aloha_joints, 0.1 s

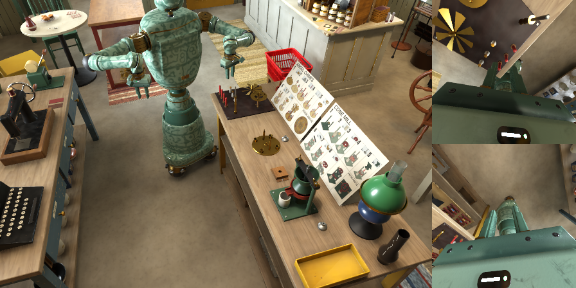R joints 107 79 -88 116 -126 125 33, 385 -391 272, -1 0 -100, -64 -77 0, 34. L joints 80 34 -65 107 135 -139 -55, 452 147 219, -1 -1 -100, 5 -100 0, 28. Torso joints 347. Base. Camera 1707 -823 1174, -60 40 -69, 59 81 -4
[1.396, 0.588, -1.139, 1.862, 2.355, -2.427, -0.958, 0.25, 1.872, 1.383, -1.534, 2.028, -2.201, 2.189, 0.578, 0.30, 0.347, 0.000, 0.000, 0.000]

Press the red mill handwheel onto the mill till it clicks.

[1.398, 0.585, -1.141, 1.860, 2.355, -2.427, -0.956, 0.25, 1.871, 1.385, -1.534, 2.026, -2.201, 2.188, 0.575, 0.31, 0.347, 0.002, 0.039, -0.036]
